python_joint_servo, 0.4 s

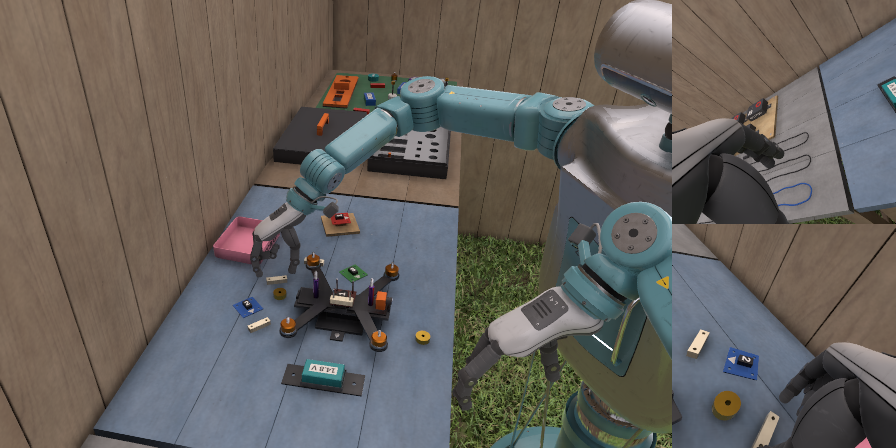R joints 92 60 -97 88 68 -38 47, 622 -335 34, 3 21 -98, 100 -7 1, 33, tips 15 14 125, 15 80 126, 7 44 73. L joints 92 50 -55 140 69 -108 78, 425 187 227, 0 0 -100, -100 0 0, 96, tips 15 12 123, 21 -106 124, 4 -106 125. Torso joints 229. Base. Camera 737 564 744, -22 -80 -55, -97 25 1
right.servo_j([1.610, 1.048, -1.698, 1.538, 1.180, -0.664, 0.826])
right.gripper.move(0.033)
right.move_thumb(0.015, 0.014, 0.125)
right.move_index(0.015, 0.080, 0.126)
right.move_middle(0.007, 0.044, 0.073)
left.servo_j([1.612, 0.878, -0.965, 2.448, 1.206, -1.893, 1.358])
left.gripper.move(0.096)
left.move_thumb(0.015, 0.012, 0.123)
left.move_index(0.021, -0.106, 0.124)
left.move_middle(0.004, -0.106, 0.125)
torso.move(0.229)
base.move(0.000, 0.000, 0.000)

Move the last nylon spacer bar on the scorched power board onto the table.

right.servo_j([1.729, 1.044, -1.659, 1.779, 1.015, -1.004, 1.111])
right.gripper.move(0.032)
